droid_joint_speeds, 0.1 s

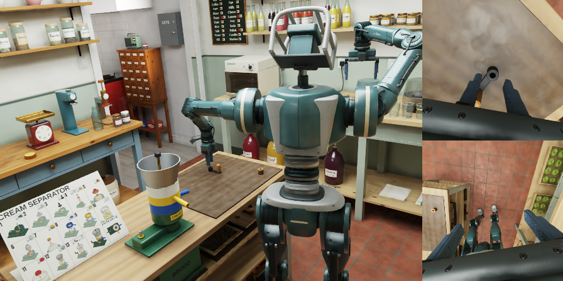R joints 138 33 -119 80 -52 98 -140, 476 -203 510, 0 0 -100, 0 -100 0, 110. L joints 83 69 -123 68 -75 53 -93, 416 558 65, 1 0 -100, 100 5 1, 40. Torso joints 497. Base. Camera -1276 -157 870, 87 36 -35, 34 -93 -10

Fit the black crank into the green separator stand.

[0.00, -0.01, 0.00, 0.00, 0.00, 0.00, 0.00, 0.00, -0.03, -0.02, 0.01, -0.05, 0.03, 0.01, -0.06, 0.63, 0.000, 0.000, 0.000, 0.00]
